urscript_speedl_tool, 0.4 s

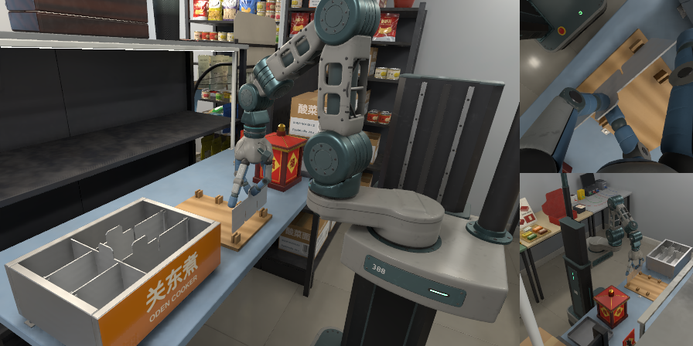R -4 383 824, 0 100 0, -90 0 44, 0, tips 0 -7 156, 110 0 149, 0 7 157, -109 0 150. Base. Camera 521, 2 37 93, 100 -5 0

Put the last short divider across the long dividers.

speedl(in_tool([0.058, 0.022, -0.146, 0.01, -0.02, -0.61]), a=5)
rq_move(255)
set_thumb([0.000, 0.000, 0.000])
set_index([-0.016, 0.000, 0.008])
set_middle([0.000, 0.000, 0.000])
set_ring([0.019, 0.000, 0.010])
set_base([0.000, 0.000, 0.000])
